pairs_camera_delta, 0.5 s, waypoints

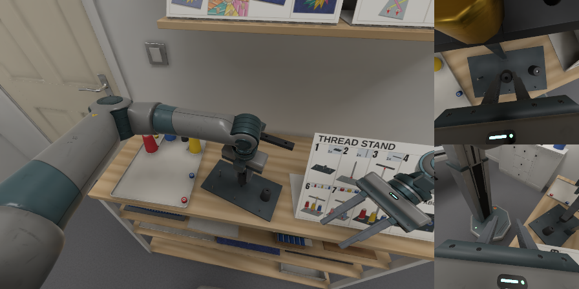R 296 221 458, -72 65 26, -36 -66 66, 49. L 93 113 654, 10 56 83, 87 35 -34, 32. Base. Head 6 45. Camera 627, 0 -70 -71

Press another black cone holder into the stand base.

R: position x=+0 y=+0 z=+0 | L: position x=+0 y=+6 z=+6 rotation rx=+0.0 ry=+0.1 rz=+0.0 grip=-10 | base forward=+0 left=+0 turn_left=+0.0
